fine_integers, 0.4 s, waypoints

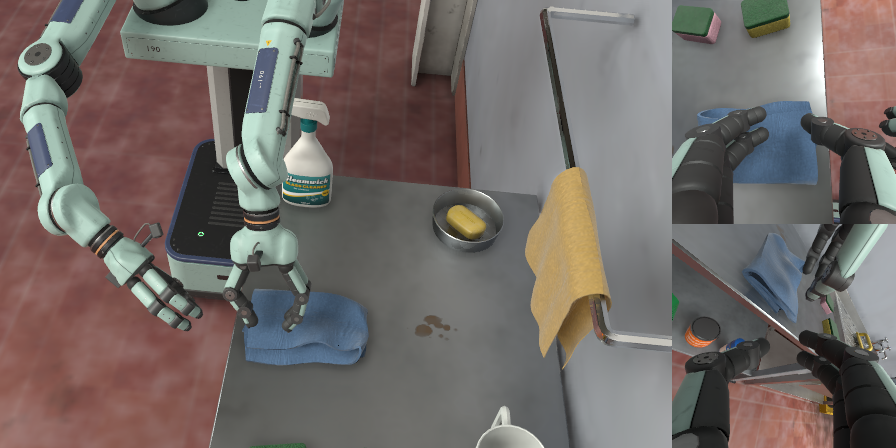R 872 52 924, 37 80 -47, 71 9 70, 36, tips 0 -30 176, 15 29 178, -15 29 178. L 891 205 964, 44 12 -89, 4 -99 -11, 44, tips 0 34 177, 15 -32 178, -15 -32 178. Camera 1562 323 2033, -64 -2 -77, -8 100 5
87223,5167,92417,-13397,-22308,-15533,3634,0,-3018,17624,1517,2855,17801,-1517,2878,17777,89051,20453,96447,-29407,-243,-6882,4353,0,3378,17685,1517,-3234,17790,-1517,-3215,17779

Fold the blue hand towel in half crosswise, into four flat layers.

87207,5200,92431,-13395,-22310,-15534,3654,0,-3028,17621,1517,2801,17781,-1517,2802,17781,89253,20509,96547,-29257,-280,-7089,4377,0,3380,17602,1517,-3278,17797,-1517,-3296,17789
